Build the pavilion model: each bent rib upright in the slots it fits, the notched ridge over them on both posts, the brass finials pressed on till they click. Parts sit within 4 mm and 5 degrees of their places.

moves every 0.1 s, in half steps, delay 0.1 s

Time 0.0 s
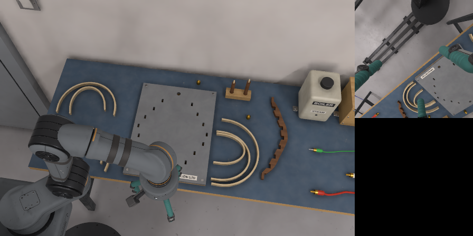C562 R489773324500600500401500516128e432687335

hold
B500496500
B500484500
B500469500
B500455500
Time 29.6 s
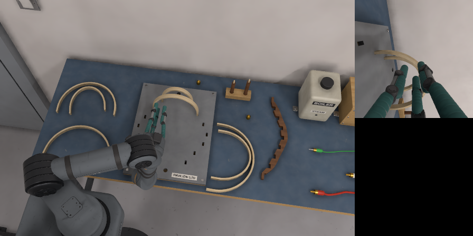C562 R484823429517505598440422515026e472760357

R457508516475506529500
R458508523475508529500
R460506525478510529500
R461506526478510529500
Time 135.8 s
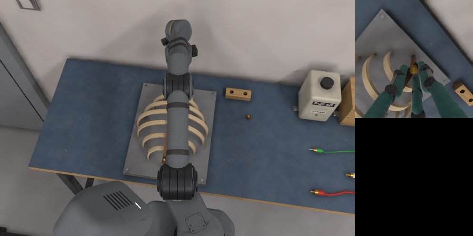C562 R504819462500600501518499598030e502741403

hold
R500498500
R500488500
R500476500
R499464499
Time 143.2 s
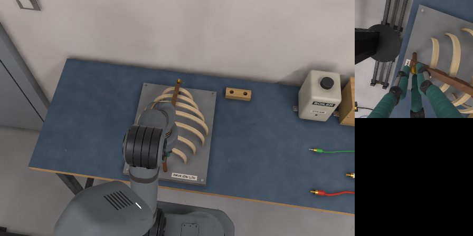C562 R489808373500600499423500563017e482693332

R501510501
R501512501
R501512501
R500512500
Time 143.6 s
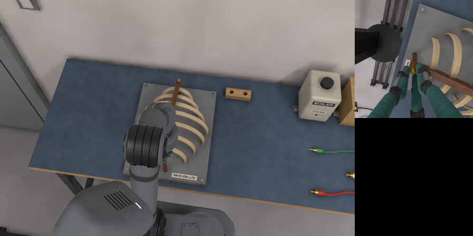C562 R490810373500600499423501563017e483694333

R500514500
R500516500
R500516500
R500516500
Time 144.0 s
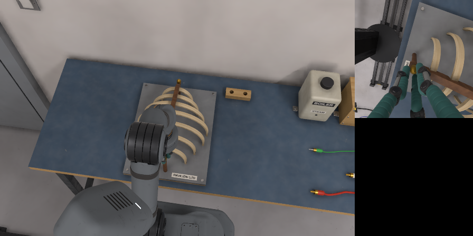C562 R490813373500600499423501563017e483695336

R500518497
hold
R499516499
hold
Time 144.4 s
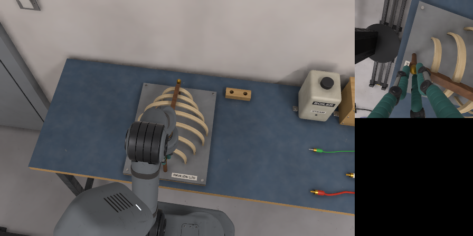C562 R490814373500600499423500563017e483696336

hold
R499510499
R499504499
R499498499
R499494499
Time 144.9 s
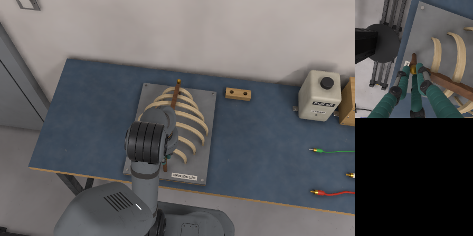C562 R490814373500600499423500563017e483696336

R500494500
hold
hold
R500502500
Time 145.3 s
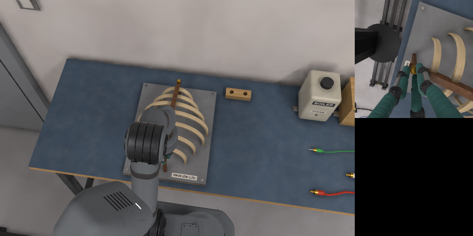C562 R490813373500600499423500563017e483695336

R500506500500500500513
hold
hold
hold
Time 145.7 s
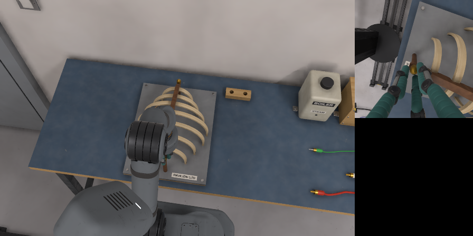C562 R490814373500600499423501563024e483696336

R500496500
R500478500
R500456500
R501434501
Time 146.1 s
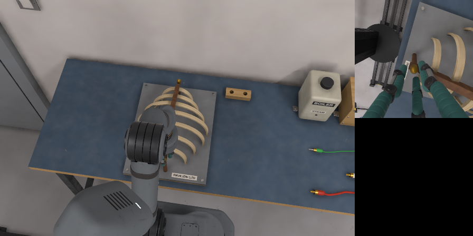C562 R490812373500600499423500563030e483695335

R500420500
R500414500
R499418501
R499436501
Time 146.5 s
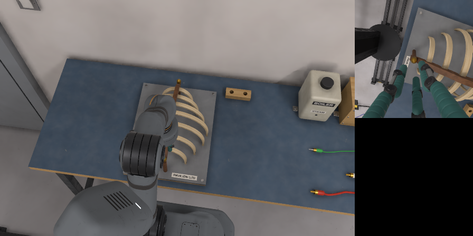C562 R490795373500600500423500563030e481689325

R500458500
R501480501
hold
hold
